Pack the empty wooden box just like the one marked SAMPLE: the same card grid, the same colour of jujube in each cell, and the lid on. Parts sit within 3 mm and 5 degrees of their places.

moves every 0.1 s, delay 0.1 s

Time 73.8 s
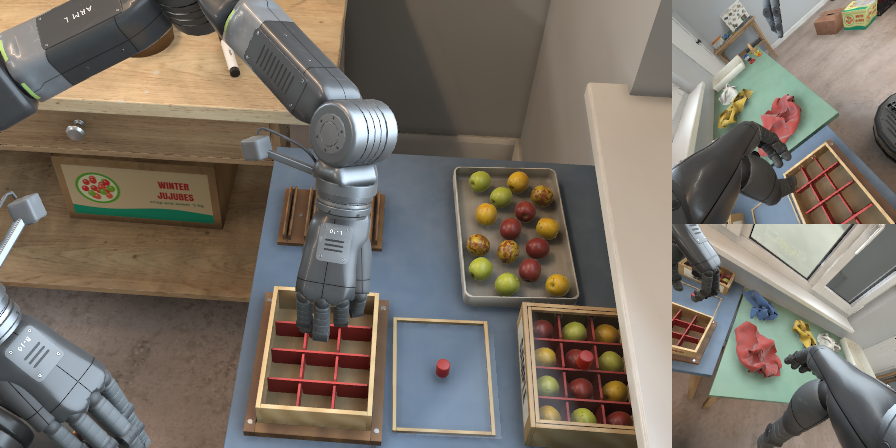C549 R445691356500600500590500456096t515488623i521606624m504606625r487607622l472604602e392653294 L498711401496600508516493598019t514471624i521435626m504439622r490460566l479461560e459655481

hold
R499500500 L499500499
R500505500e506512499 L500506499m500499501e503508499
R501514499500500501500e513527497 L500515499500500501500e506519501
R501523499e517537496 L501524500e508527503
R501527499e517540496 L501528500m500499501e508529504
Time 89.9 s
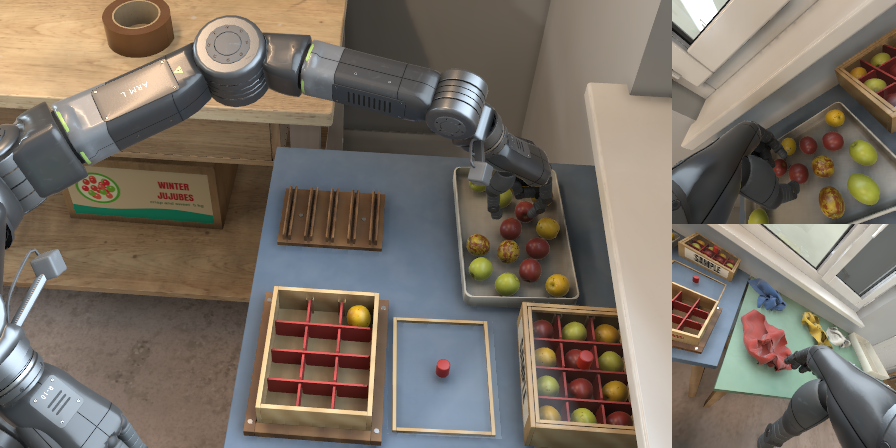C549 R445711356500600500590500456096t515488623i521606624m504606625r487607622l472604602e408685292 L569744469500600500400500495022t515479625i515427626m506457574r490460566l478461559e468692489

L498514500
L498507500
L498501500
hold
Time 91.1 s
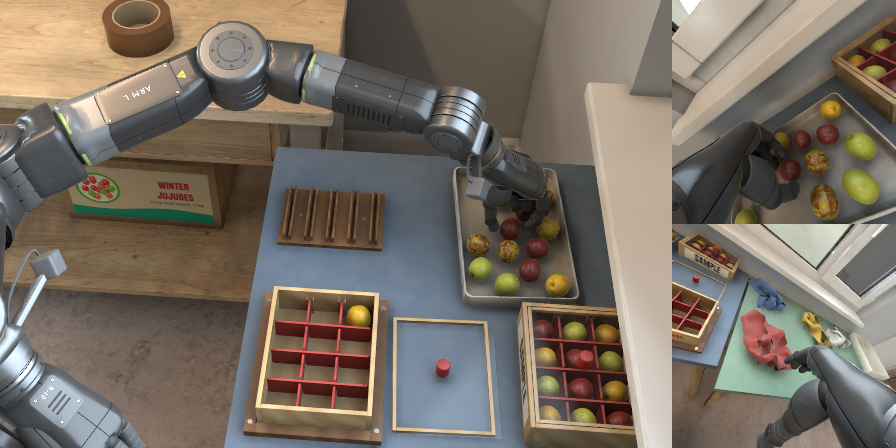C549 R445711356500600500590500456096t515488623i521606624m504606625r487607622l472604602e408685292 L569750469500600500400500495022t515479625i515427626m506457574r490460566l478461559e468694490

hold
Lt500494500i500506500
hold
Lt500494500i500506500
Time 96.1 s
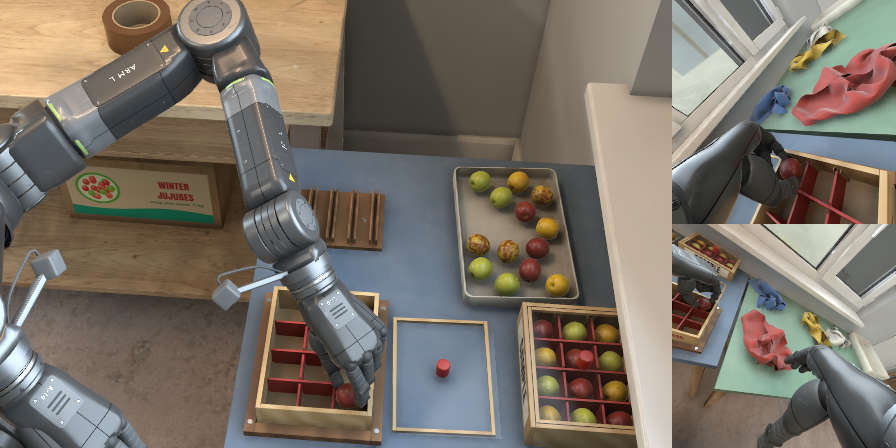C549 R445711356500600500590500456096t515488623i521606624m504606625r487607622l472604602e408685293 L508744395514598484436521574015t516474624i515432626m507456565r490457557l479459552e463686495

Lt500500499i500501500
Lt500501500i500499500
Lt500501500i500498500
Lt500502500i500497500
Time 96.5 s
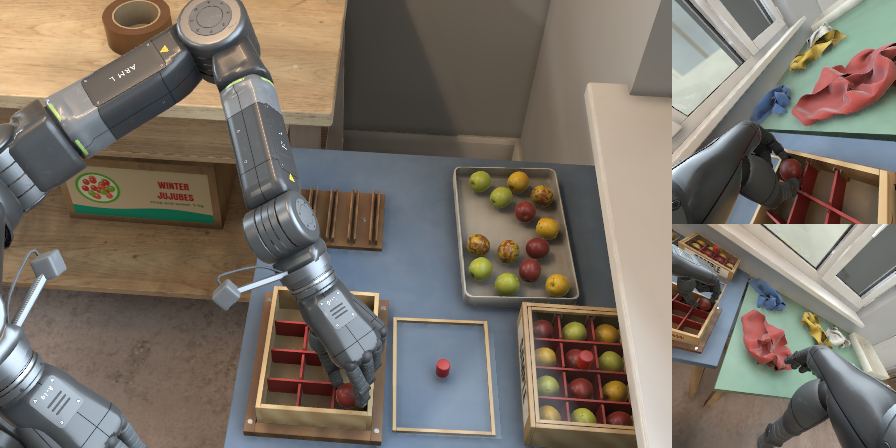C549 R445711356500600500590500456096t515488623i521606624m504606625r487607622l472604602e408685293 L508744395514598484436521574018t516476624i515431626m507456565r490457557l479459552e463686495

Lt500502500i500497500
Lt500502500m500501504r500501504l500501503
Lt500502500m500500506l500501504
Lm500500506l500501502
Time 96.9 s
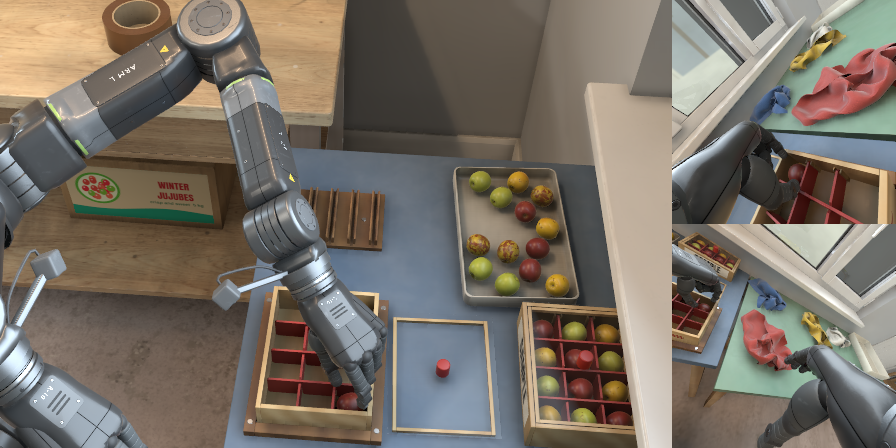C549 R445711356500600500590500456096t515488623i521606624m504606625r487607622l472604602e408685293 L508744395514598484436521574021t516478624i515428626m507456568r490459560l479460555e463686495

L499498500t499501500m500500505r500500502l500500502
L500493500r500500502
L500485500l500500502
L505481505500498500500m500500501r499500502l500500502
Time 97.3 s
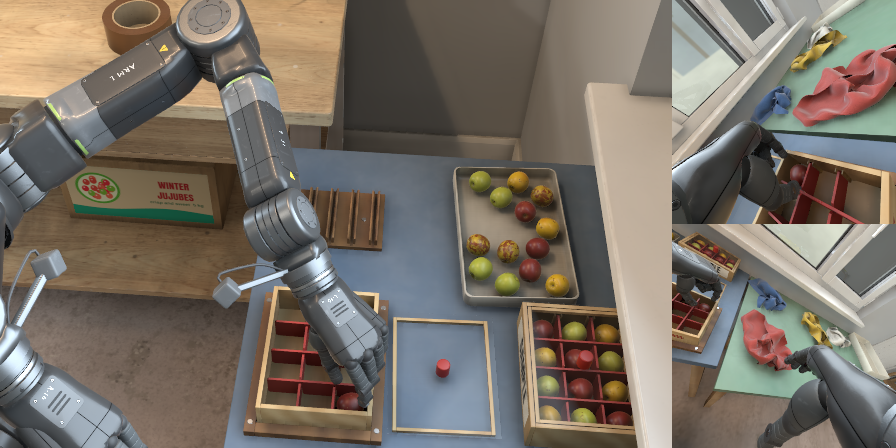C549 R445711356500600500590500456096t515488623i521606624m504606625r487607622l472604602e408685293 L508741395514598484436521574022t515479624i515428626m507457573r490459563l478460557e463685496

L515484513500494500500
L526490522501491500500r500500502
L532495528501488501500l501500501e498505506
L536497531501487501500r500501501
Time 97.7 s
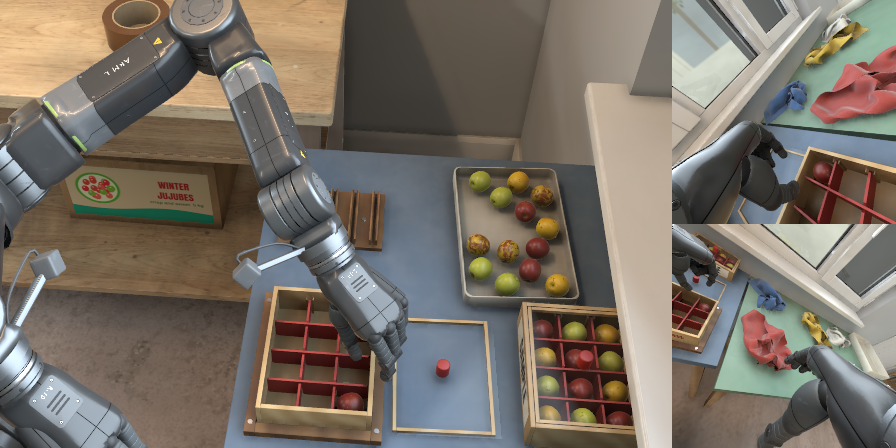C549 R445711356500600500590500456096t515488623i521606624m504606625r487607622l472604602e408685293 L518736404515598487427520566022t515479624i515428626m507457574r490459565l478460559e461684498

L537498532501487501500r500501501l501501501
L538497531501487500500
L537498532501486500500
L537498531501487500500
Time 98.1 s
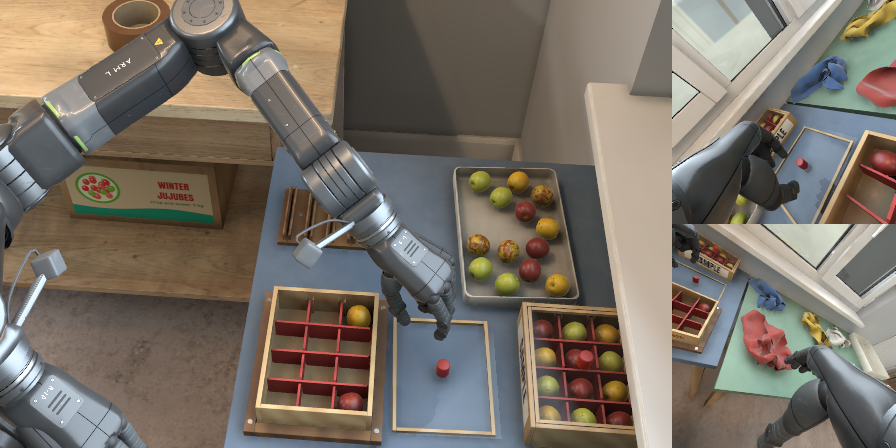C549 R445711356500600500590500456096t515488623i521606624m504606625r487607622l472604602e408685293 L535736418515598491415518550022t515479624i515428626m507457574r490460566l479461560e461685499

L537498532501487500500
L537499531501487501500e507503491
L537499531501486501500e509505489
L537499531500486500500
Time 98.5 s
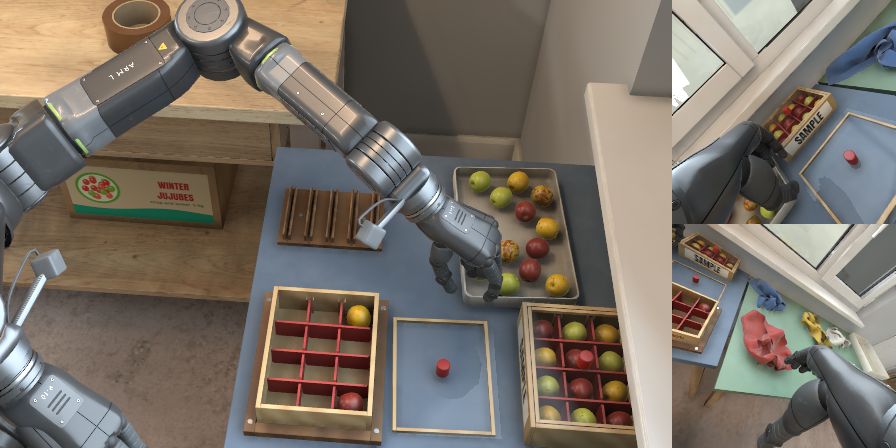C549 R445711356500600500590500456096t515488623i521606624m504606625r487607622l472604602e408685293 L552736432515599495407516533022t515479624i515428626m507457574r490460566l479461560e463686496

L538499532501487500500
L536502531501487500500
L533505528501488500500
L526509522500490500500
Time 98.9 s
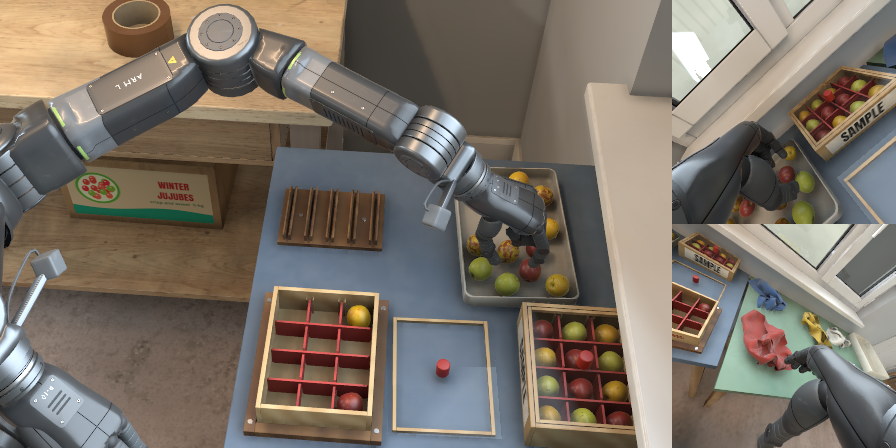C549 R445711356500600500590500456096t515488623i521606624m504606625r487607622l472604602e408685293 L566738444514599498402514517022t515479624i515428626m507457574r490460566l479461560e466688491

L518512515500492500500
L509511508501494500500
hold
hold
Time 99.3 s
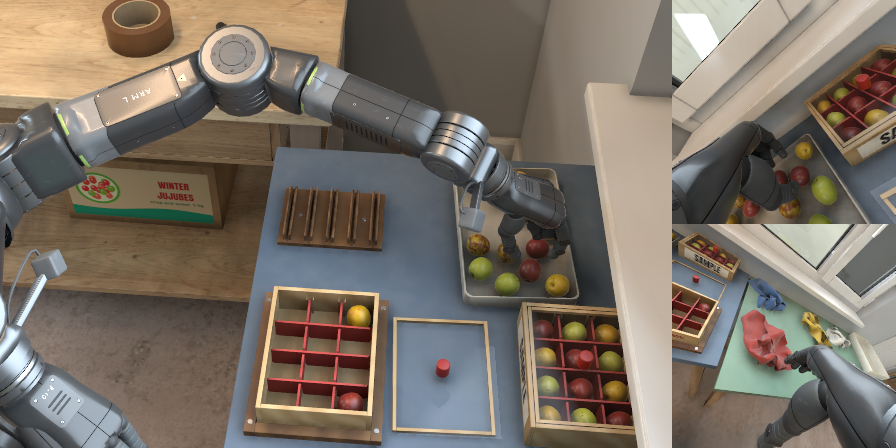C549 R445711356500600500590500456096t515488623i521606624m504606625r487607622l472604602e408685293 L573743450513599500401513506022t515479624i515428626m507457574r490460566l479461560e470691484

L498498499500500499500
hold
hold
L499506500
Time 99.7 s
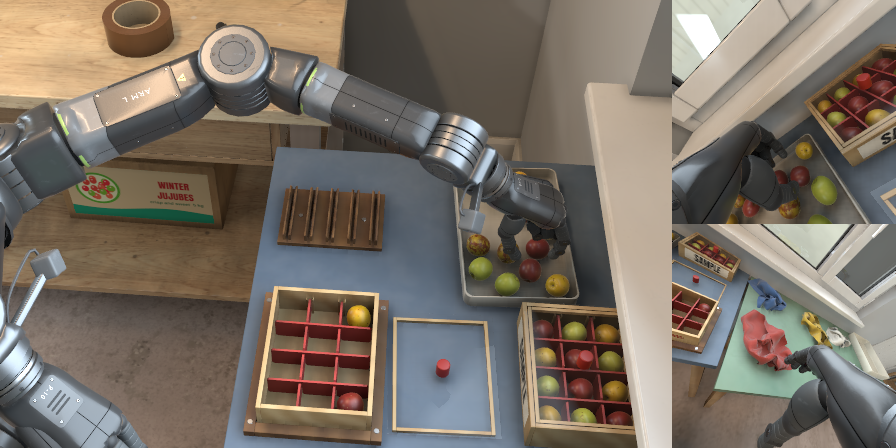C549 R445711356500600500590500456096t515488623i521606624m504606625r487607622l472604602e408685293 L573743449514599500401514506022t515479624i515428626m507457574r490460566l479461560e470691484

L498513500
L498517500
L498513499499500500500
L498507499
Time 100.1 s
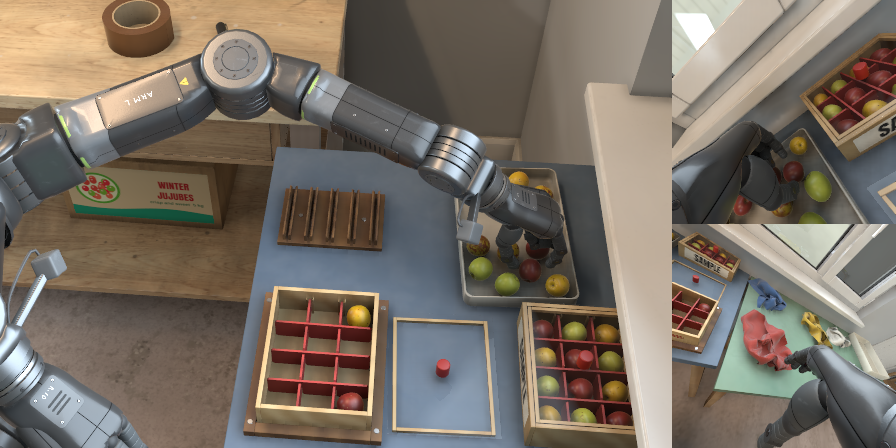C549 R445711356500600500590500456096t515488623i521606624m504606625r487607622l472604602e408685292 L573749449514599499401514506022t515479624i515428626m507457574r490460566l479461560e471693485

hold
hold
hold
L499499500
Lt500495500i500506500
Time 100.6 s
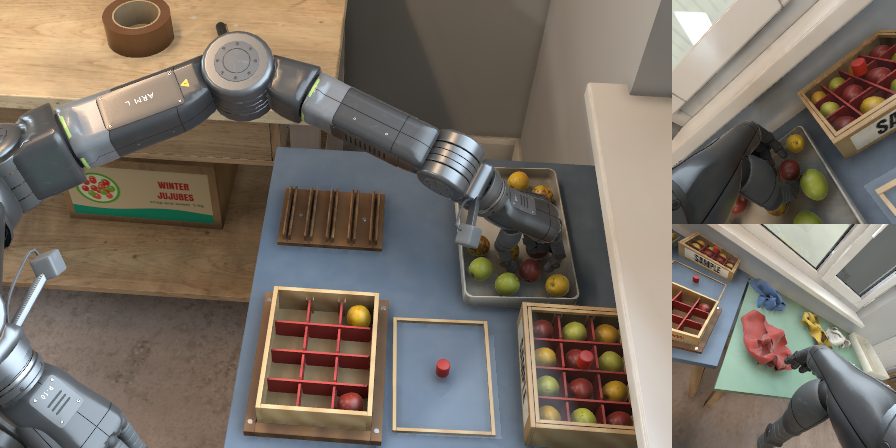C549 R445711356500600500590500456096t515488623i521606624m504606625r487607622l472604602e408685293 L573750449514599499401514506022t515479624i515428626m507457574r490460566l479461560e471694485

hold
Li500506499
Lt500499500
Lt501494499i501507498m500500499r500500498l500500498
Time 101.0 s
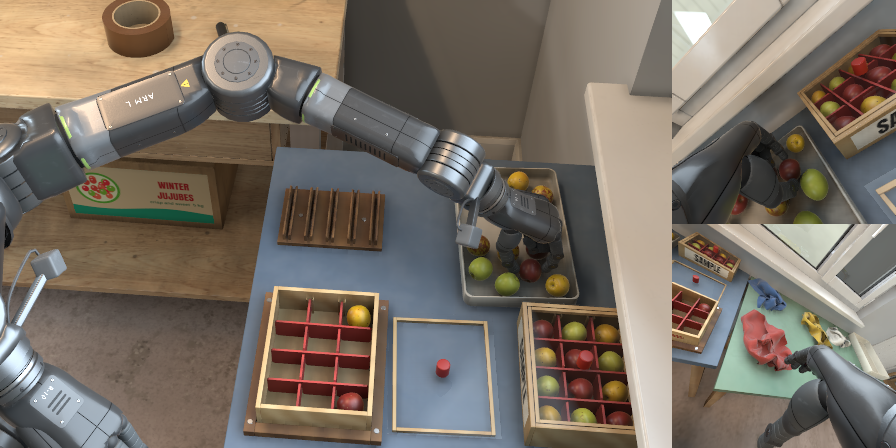C549 R445711356500600500590500456096t515488623i521606624m504606625r487607622l472604602e408685293 L573750449514599499401514506017t515476625i515432625m507457574r490460566l479461560e471694485

Lt501493498i501507498m500500497r500500497l500500497
L498492499t501492498i501507499r500500497
L498483499m500500497r500500497l501500497
L494473499501502501500m500500497r500500497
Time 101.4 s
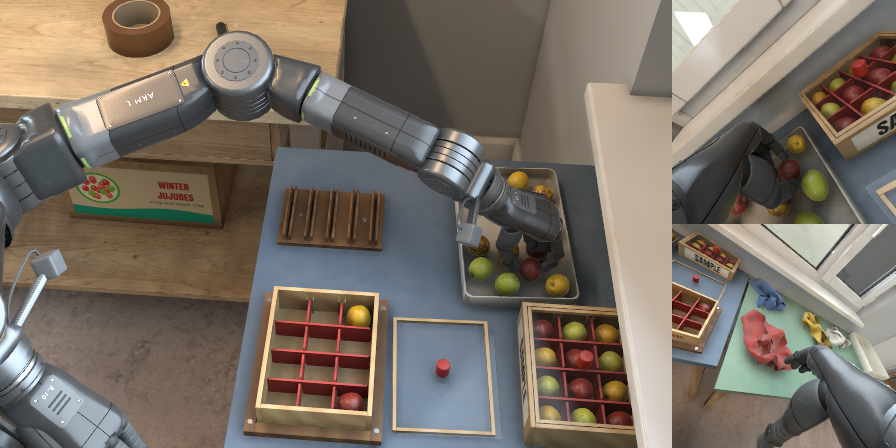C549 R445711356500600500590500456096t515488623i521606624m504606625r487607622l472604602e408685292 L573747449514599499401514506016t515475624i515433626m507456571r490460562l479461556e470693485

L487466497501506503500t500493499m500500497r500500497l501499498
L475467493501510504500
L461475489501513505500m500500497r500499498l500499498
L452486488501513506500
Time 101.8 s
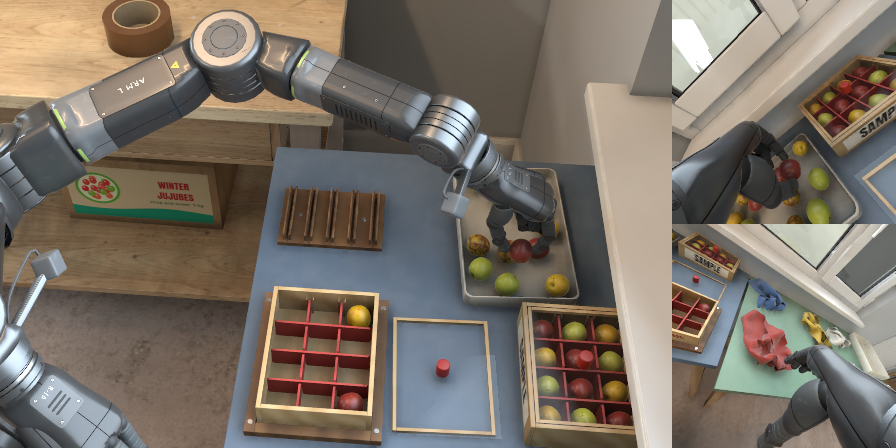C549 R445711356500600500590500456096t515488623i521606624m504606625r487607622l472604602e408685293 L565736447510600499402510517016t515475624i515433626m507456568r490460560l479460554e468688488

L449493486501513506500e485500526
L447497485502513506500m500499498r499499499l500499499
L448498486502514506500
L448498486502514507500
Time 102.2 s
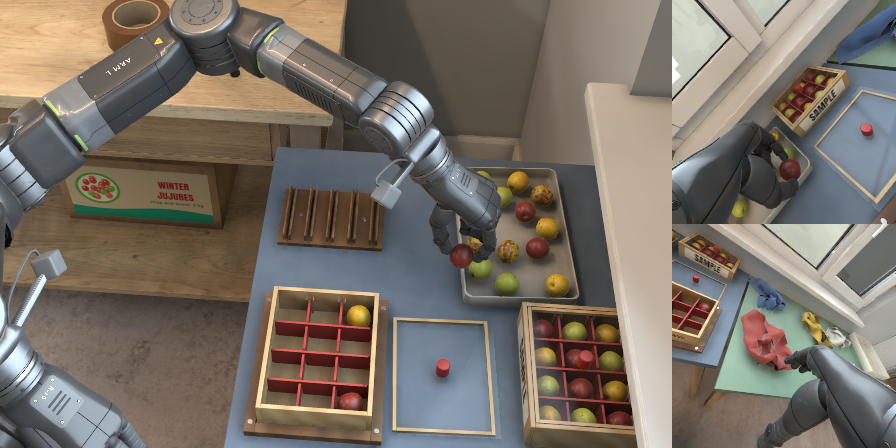C549 R445711356500600500590500456096t515488623i521606624m504606625r487607622l472604602e408685292 L541733441501600501408501538016t515475624i515433626m507456564r490458558l479459552e458686503

L448499485502513507500
L447500485503513506500
L447500485503514506500
L447500485504514506500
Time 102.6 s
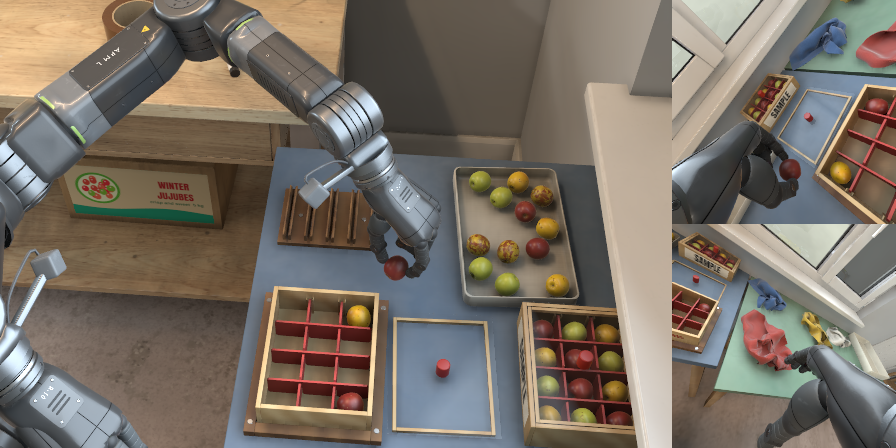C549 R445711356500600500590500456096t515488623i521606624m504606625r487607622l472604602e408685292 L519733435493600505417492555016t515475624i515433626m507455564r490458558l478459552e453686509

L448500485504513505500
L449502485504513505500e496502505
L451505486503512505500
L461509489503510504500
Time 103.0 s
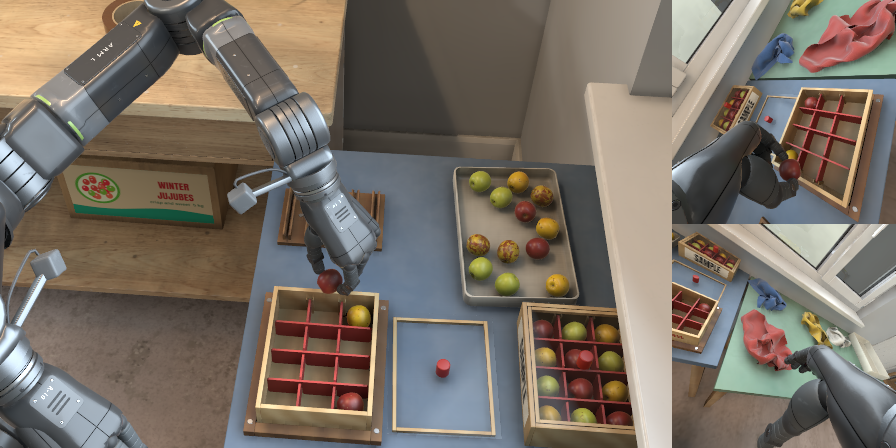C549 R445711356500600500590500456096t515488623i521606624m504606625r487607622l472604602e408685292 L497735430489599512430483569016t515475624i515433626m507455564r490458558l478459552e451686511

L474512492502508503500
L485511495502505503500
L494506498
hold
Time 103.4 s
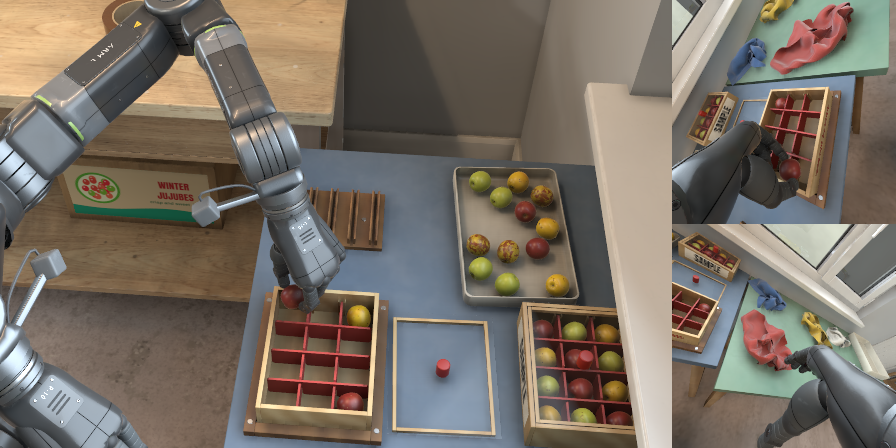C549 R445711356500600500590500456096t515488623i521606624m504606625r487607622l472604602e408685293 L490739428487598516436479574016t515475624i515433626m507455564r490458558l478459552e451687511

hold
hold
L499503499
L499507499
L499510500
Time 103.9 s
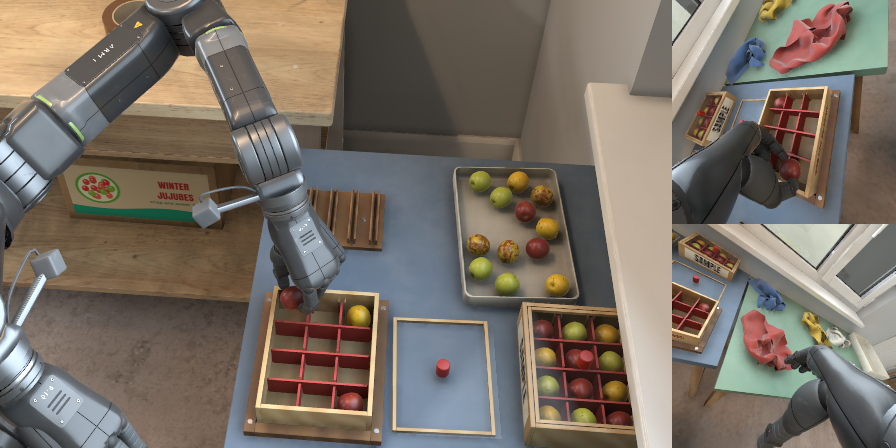C549 R445711356500600500590500456096t515488623i521606624m504606625r487607622l472604602e408685293 L490740428486598516436479574016t515475624i515433626m507455564r490458558l478459552e451687511

L499509500
hold
L499500499
hold
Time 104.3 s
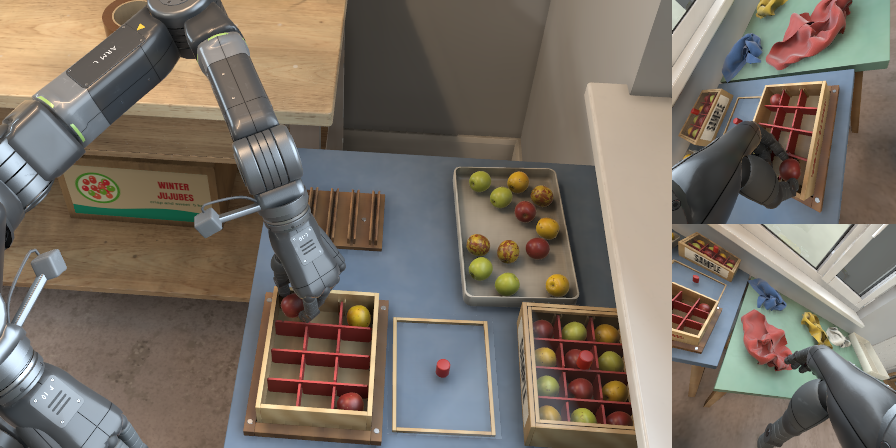C549 R445711356500600500590500456096t515488623i521606624m504606625r487607622l472604602e408685293 L490744428486598516436479574016t515475624i515433626m507455564r490458558l478459552e451688511

hold
Lt501495499i501505499
Lt500498500i500502500
Lt500501500i500499500
Lt500501500i500499500
Lt500502500i500498500
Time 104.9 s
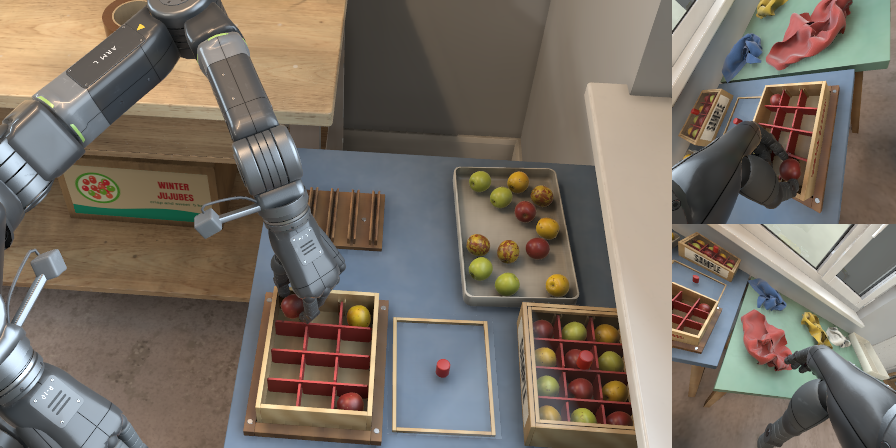C549 R445711356500600500590500456096t515488623i521606624m504606625r487607622l472604602e408685293 L490744428486598516436479574019t515477624i515431626m507455564r490458558l478459552e451688511

Lt500502500i500498500
Lt500503500i500496500m500500501r500500501l500500501
Lt500501500m500501505r500500502l501502503
Li500499500m500500506l500501503
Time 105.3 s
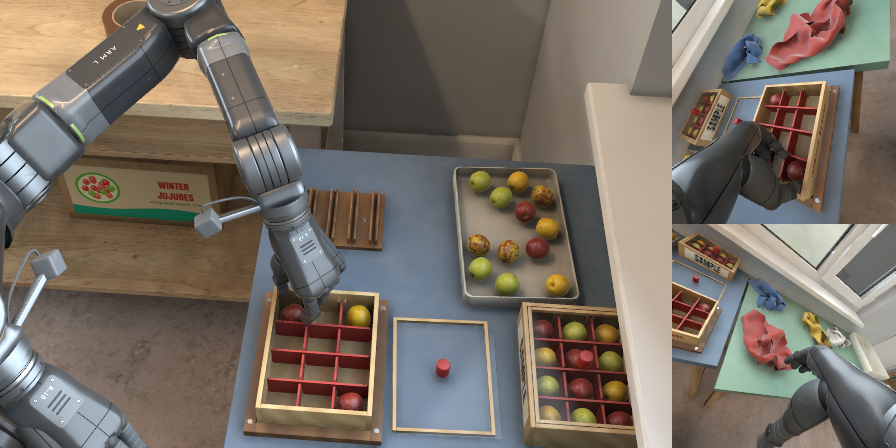C549 R445711356500600500590500456096t515488623i521606624m504606625r487607622l472604602e408685293 L490744428486598516436479574022t515479624i515428626m507456566r490459559l478459554e451688511

Lm499501506r500500502
Lr500500502l500500502
L499498500l501501502
L499496500r500500502l501500501
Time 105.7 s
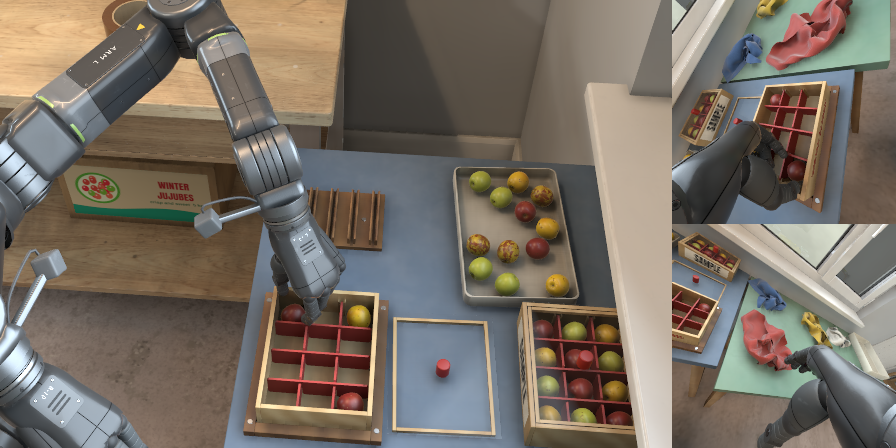C549 R445711356500600500590500456096t515488623i521606624m504606625r487607622l472604602e408685293 L490744428486598516436479574022t515479624i515428626m506457572r490459562l478460557e451688511

L499488500r500501503l501500501
L502481503499499499500m500500501r500501503l500500502
L513482513499496498500m500500502r500500502
L524488524499492498500r500500502
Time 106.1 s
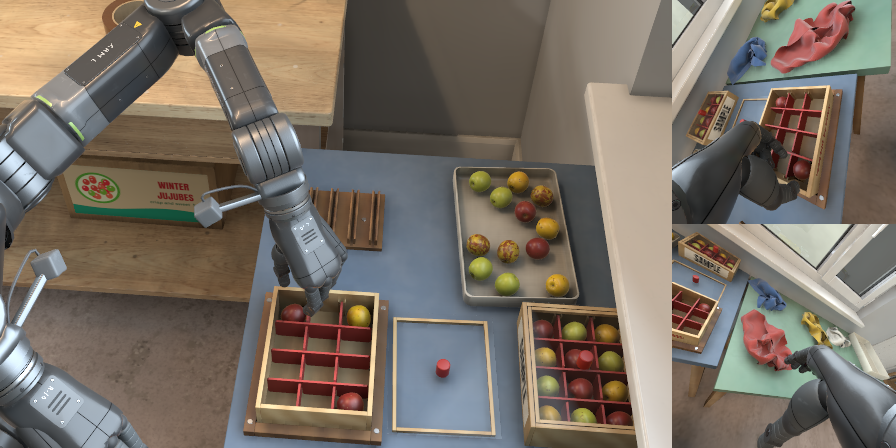C549 R445711356500600500590500456096t515488623i521606624m504606625r487607622l472604602e408685293 L493738430487598515434481573022t515479624i515428626m506457572r490459565l478461558e450687512

L533493532498490498500l501500501e494511509
L537496536498490498500m500499501e494514510
L538498538498489498500e495509507
L538498538498489497500e496506505
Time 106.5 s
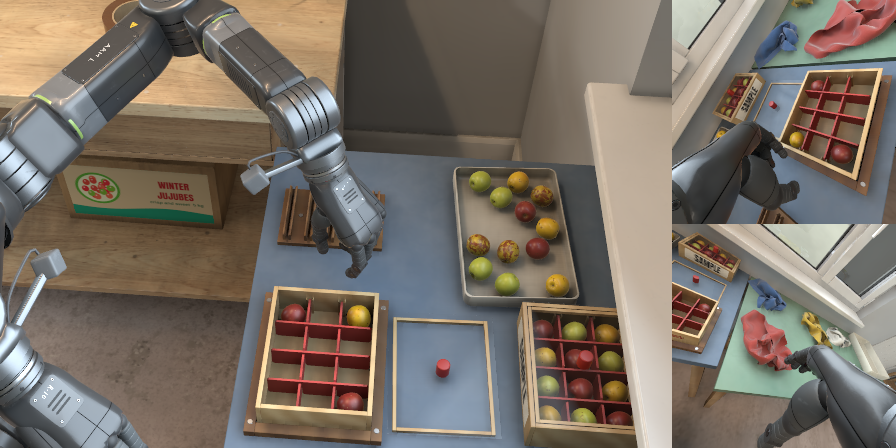C549 R445711356500600500590500456096t515488623i521606624m504606625r487607622l472604602e408685293 L509736445487599509423484562022t515479624i515428626m506457574r490459566l479461559e447692517

L538498537498489496500e498505503
L539499538499488496500
L539499538499488496500
L538499537499489497500
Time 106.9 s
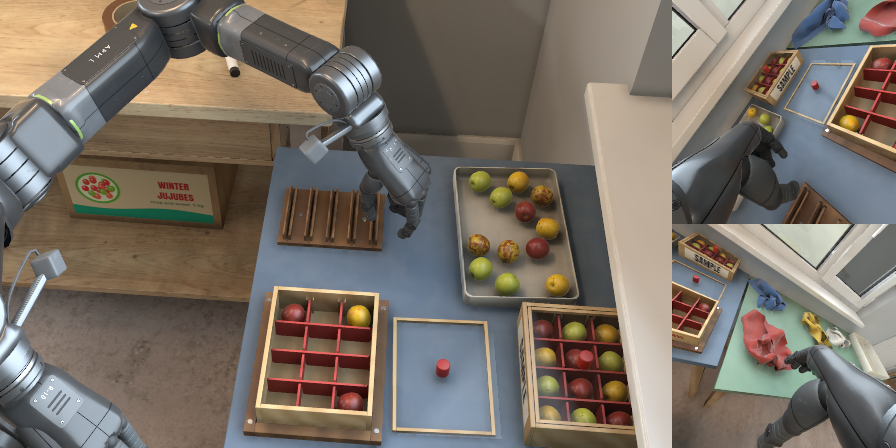C549 R445711356500600500590500456096t515488623i521606624m504606625r487607622l472604602e408685292 L526736461491599505413490548022t515479624i515428626m506456574r490459566l479461559e446693517

L539498538499489497500
L539498537499489496500
L538498537499489495500
L538500537499489496500
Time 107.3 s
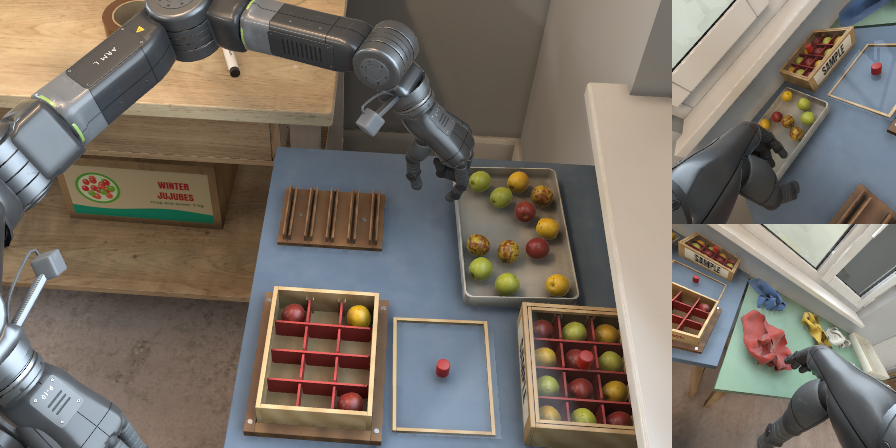C549 R445711356500600500590500456096t515488623i521606624m504606625r487607622l472604602e408685292 L543736478495600501406495533022t515479624i515428626m506456574r490459566l479461559e450692514

L537503535500489496500
L533506531500490496500
L524511523500491497500
L515513514500494497500
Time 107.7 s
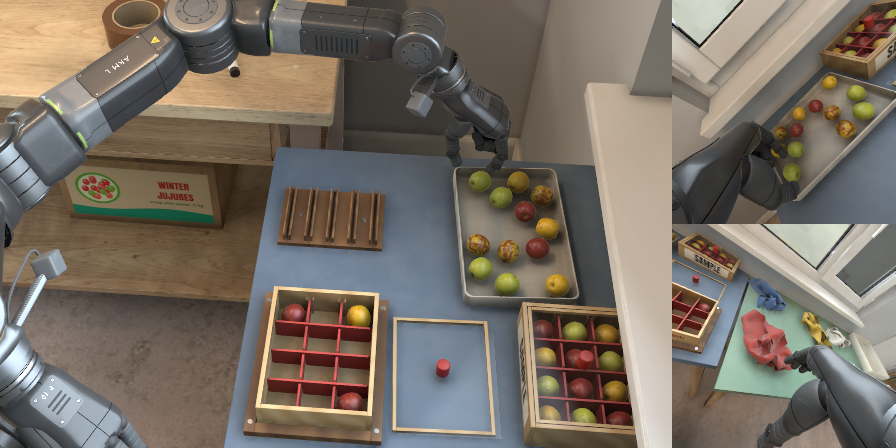C549 R445711356500600500590500456096t515488623i521606624m504606625r487607622l472604602e408685292 L557739491498600500402498521022t515479624i515428626m506456574r490459566l479461559e456692508

L507509506500497498500
hold
hold
L498498499
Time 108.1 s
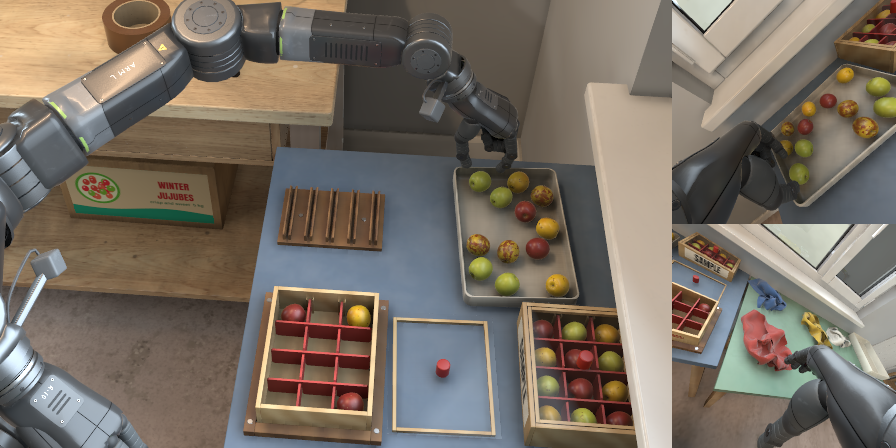C549 R445711356500600500590500456096t515488623i521606624m504606625r487607622l472604602e408685292 L560742493500600500401500517022t515479624i515428626m506456574r490459566l479461559e458694506

hold
hold
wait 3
L498505499
L498513499
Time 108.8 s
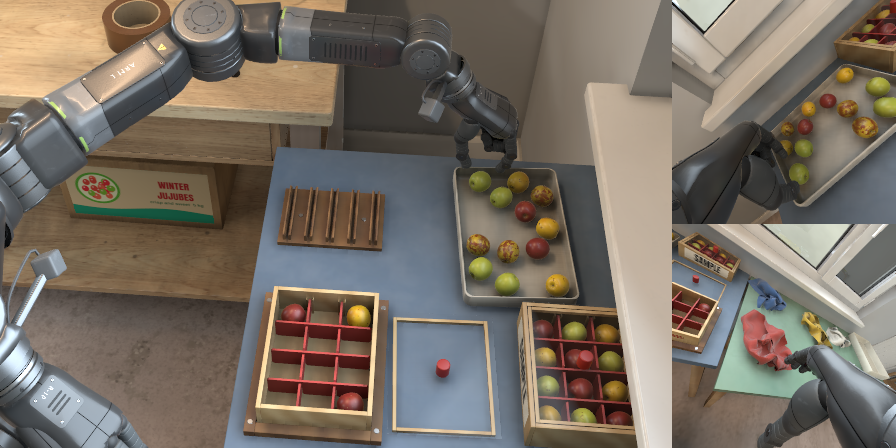C549 R445711356500600500590500456096t515488623i521606624m504606625r487607622l472604602e408685292 L560743493500600500401500517022t515479624i515428626m506456574r490459566l479461559e458694506

L498517499e501511501
L498514499500499500500
L499507500
L499501500
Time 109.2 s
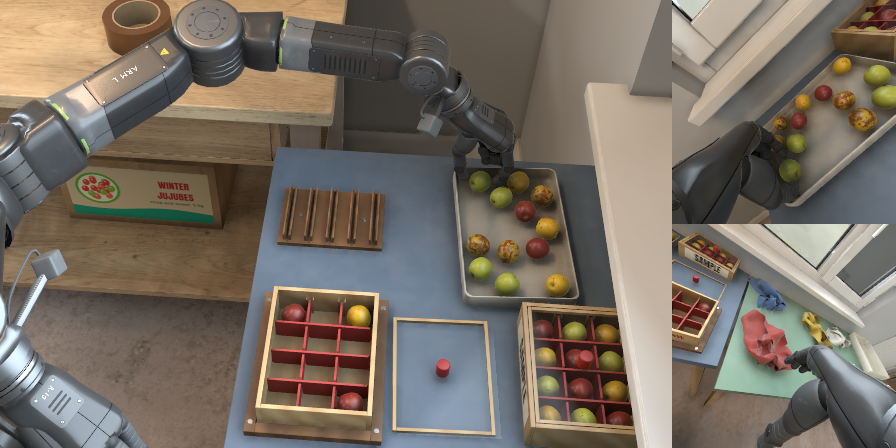C549 R445711356500600500590500456096t515488623i521606624m504606625r487607622l472604602e408685292 L560750493500600500401500516022t515479624i515428626m506456574r490459566l479461559e458697507

hold
L498498499
hold
Lt500497500i500505500
Lt500495500i500507500
Lt500495500
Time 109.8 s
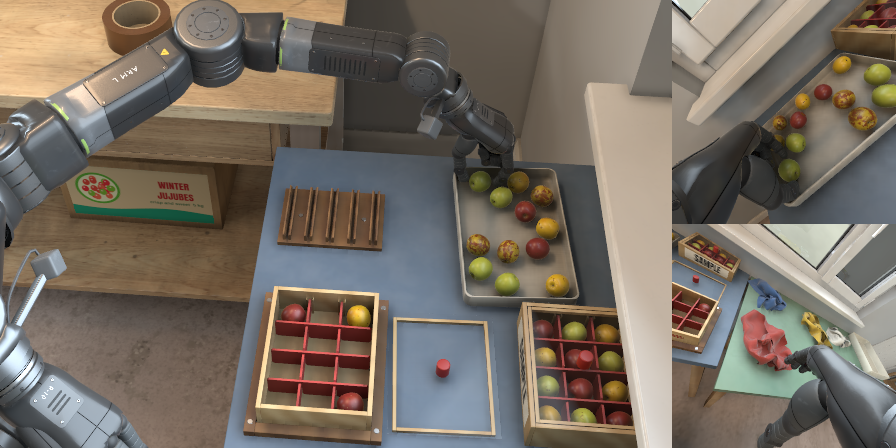C549 R445711356500600500590500456096t515488623i521606624m504606625r487607622l472604602e408685292 L560750493500600500401500516019t515477624i515430626m506456574r490459566l479461559e458697507

Lt500499500i500503499
Lt500496499i500507498r500500499
Lt501493498i501509497m500500497r500500497l500500497
L498497500t501492498i501508498
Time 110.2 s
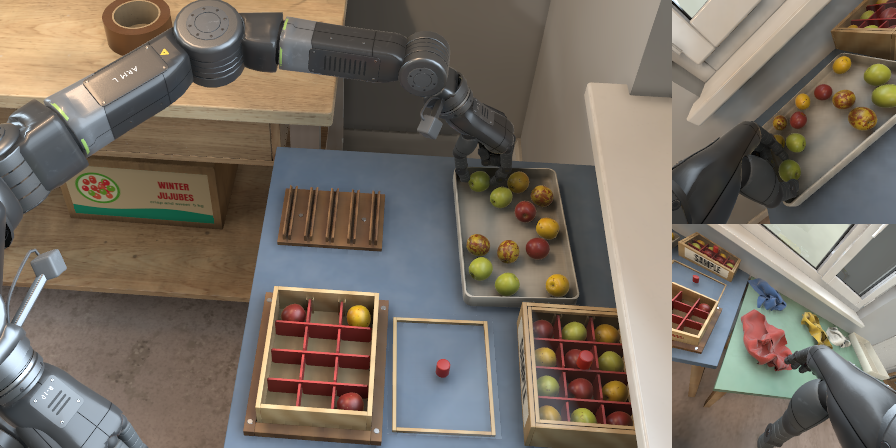C549 R445711356500600500590500456096t515488623i521606624m504606625r487607622l472604602e408685292 L560750493500600500401500516017t515476625i515433625m506456574r490459566l479461559e458697507

L498488500t501492498m500500497r500500497
L498478498m500500497r500500497l501500498
L492470491500501500500m500500497l501499498
L484468483501502500500m500500497r500500497l500499498
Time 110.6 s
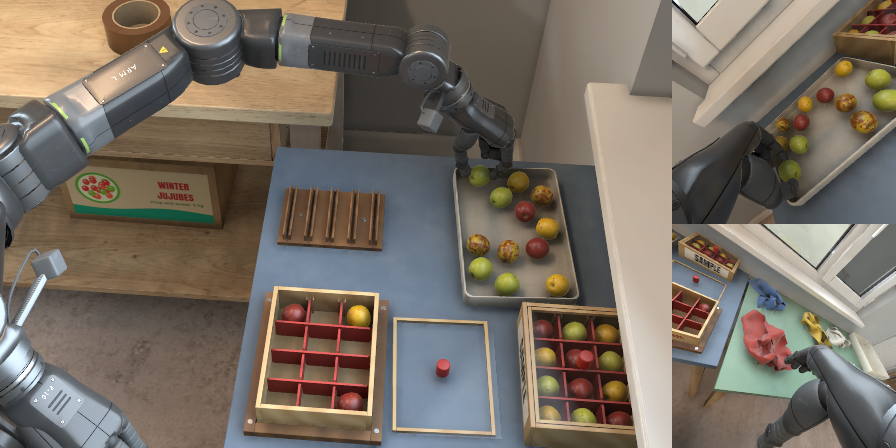C549 R445711356500600500590500456096t515488623i521606624m504606625r487607622l472604602e408685292 L560746493500600500401500516016t515476624i515434625m506456570r490460562l479460556e458696507

L474474473501503500500
L467483464500503500500m500500497r500499497l500500498
L463492461500503500500
L463496459500503500500
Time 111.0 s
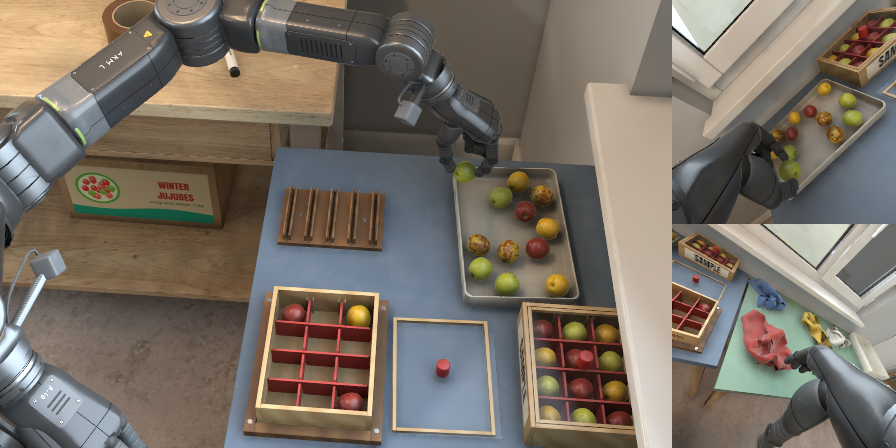C549 R445711356500600500590500456096t515488623i521606624m504606625r487607622l472604602e408685292 L548735480501600500402501520016t515476624i515434625m506456566r490459559l479460553e450691514

L463498460499503501500
L463498459499503501500e494503506
L462499459500503501500
L462499459500503500500
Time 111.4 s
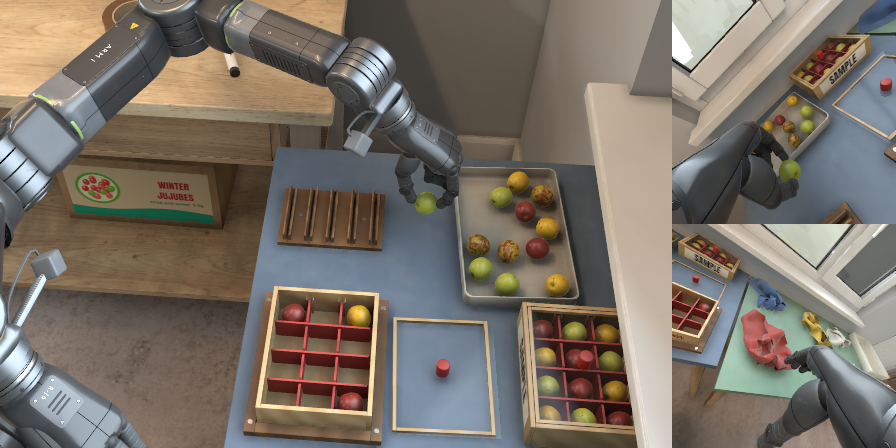C549 R445711356500600500590500456096t515488623i521606624m504606625r487607622l472604602e408685292 L532735463501600500403501524016t515476624i515434625m506456565r490459558l479460553e446692518

L463499460500503500500
L463499460500503501500
L463499459500503501500
L463499460500503501500e508492491
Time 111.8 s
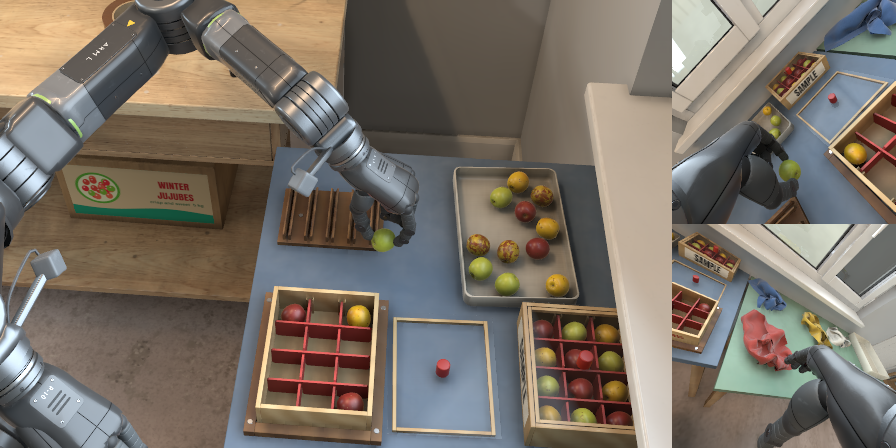C549 R445711356500600500590500456096t515488623i521606624m504606625r487607622l472604602e408685292 L517735446501600501404500528016t515476624i515434625m506456565r490459558l479460553e446689516

L464502461499503500500e509493490
L468506466499503500500e510493488
L477510475
L486512485500502501500
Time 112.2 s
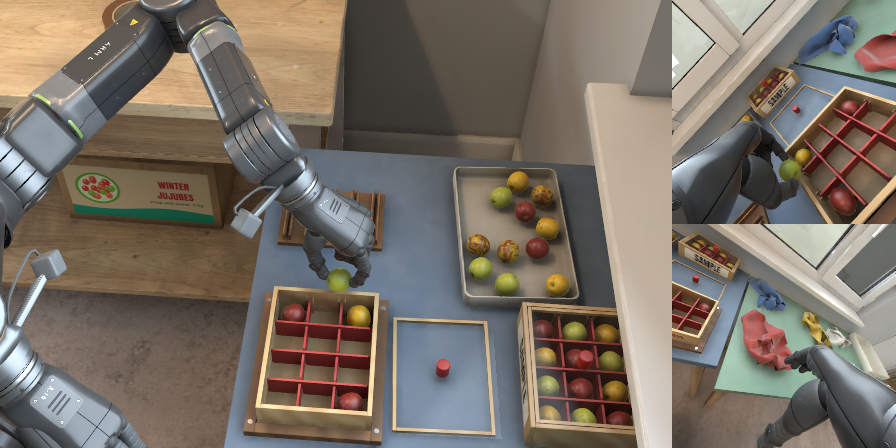C549 R445711356500600500590500456096t515488623i521606624m504606625r487607622l472604602e408685292 L504737432501600500405501532016t515476624i515434625m506456565r490459558l479460553e449687513

L493509493500501501500
hold
hold
hold
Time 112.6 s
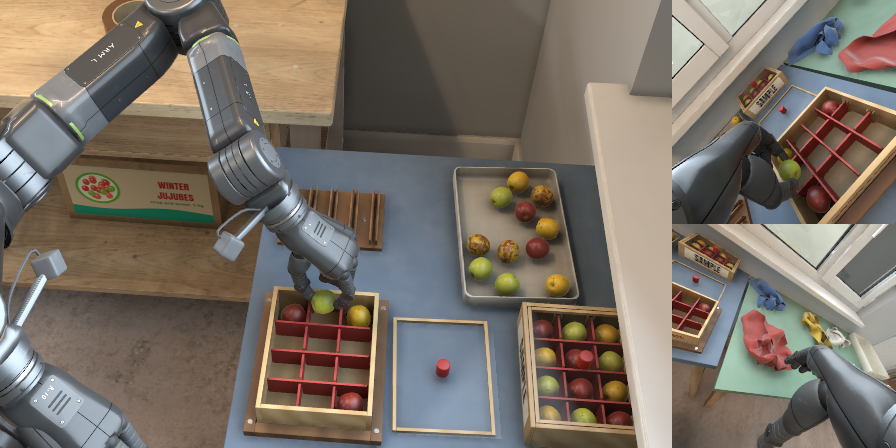C549 R445711356500600500590500456096t515488623i521606624m504606625r487607622l472604602e408685293 L500740428500600500406500533016t515476624i515434625m506456565r490459558l479460553e451686511

L499498500
hold
L500498500
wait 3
L499503499
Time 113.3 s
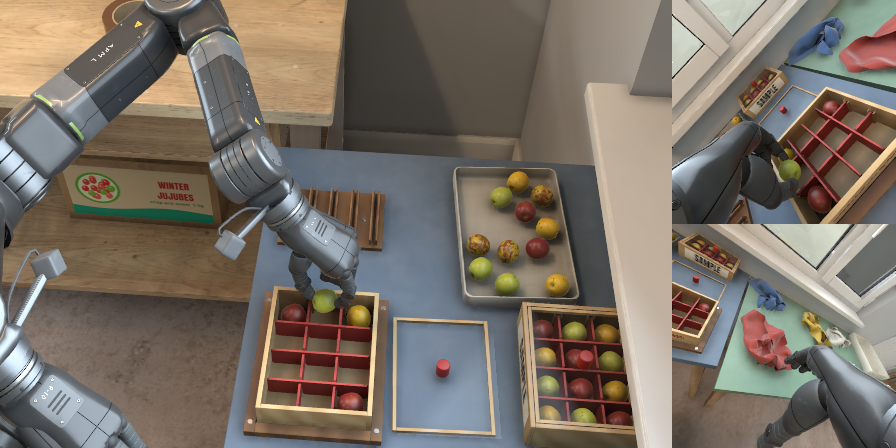C549 R445711356500600500590500456096t515488623i521606624m504606625r487607622l472604602e408685293 L500740428500600500406500533016t515476624i515434625m506456565r490459558l479460553e451687511

L499508499
L499510499
L499508499
L499504499
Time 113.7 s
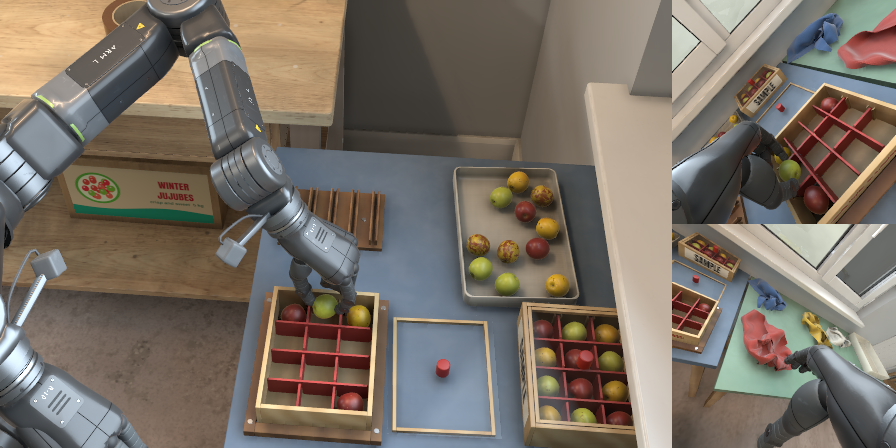C549 R445711356500600500590500456096t515488623i521606624m504606625r487607622l472604602e408685293 L501744428500600500406500533016t515476624i515434625m506456565r490459558l479460553e451687511

hold
L499499500
hold
Lt500494499i501505499r500499499l500499500
Lt500498500i500502500r500499500l500499500
L499498499t500501500i500499500r500501500l500501500
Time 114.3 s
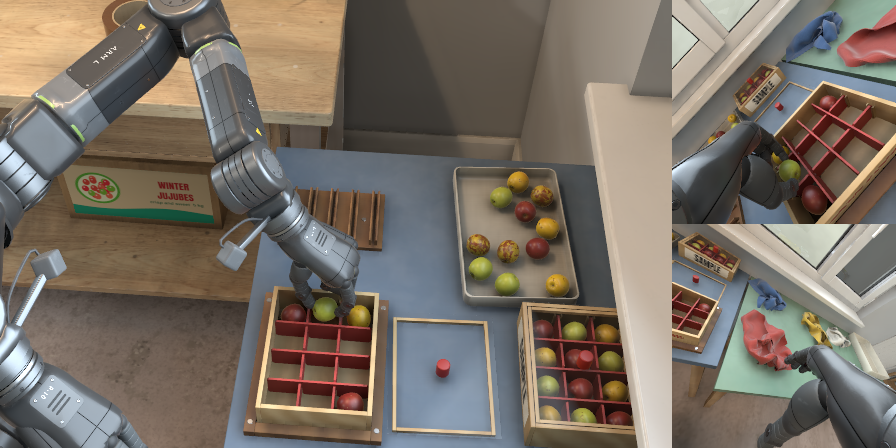C549 R445711356500600500590500456096t515488623i521606624m504606625r487607622l472604602e408685293 L501745428500600500406500533016t515476624i515434625m506456565r490458558l479459553e451688511

Lt500501500i500499500r500501500l500501500
Lt500502500i500498500
L499498500t500502500i500498500
Li500497500m500500501r500500501l501500501
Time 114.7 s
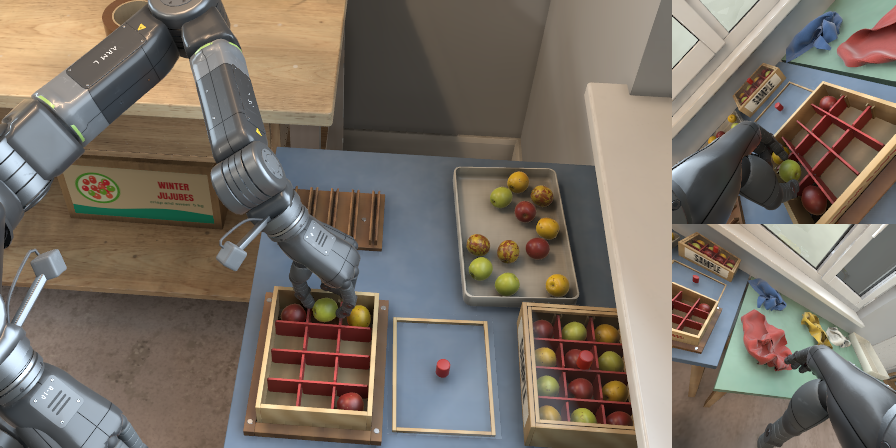C549 R445711356500600500590500456096t515488623i521606624m504606625r487607622l472604602e408685293 L501745428500600500406500533019t515478624i515431626m506456565r490459558l478460553e452687511

Li500497500m500500505r500500504l501501504
Lm500500506r500501504
Lm500500506r500502503
L499496499m500501503r500501503l500500502
